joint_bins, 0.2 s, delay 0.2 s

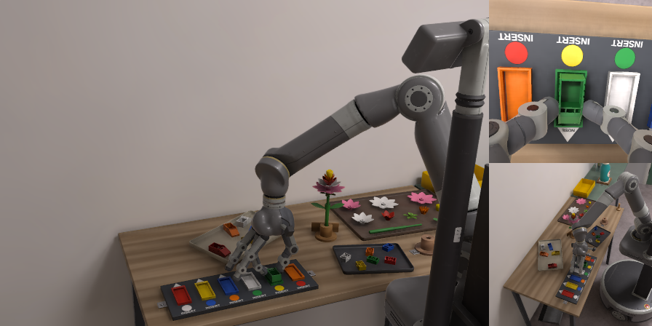R joints -32 22 27 109 -21 62 -56, 322 420 45, -10 4 -99, -16 99 6, 23, tips 0 -24 176, 30 111 168, 0 22 178, -30 111 168. Torso joints 578. Camera -927 744 845, 91 -18 -36, -20 -98 0

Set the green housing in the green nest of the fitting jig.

123 122 126 136 124 116 141 14 128 128 128 128 128 128 128 128 128 128 128 128 128
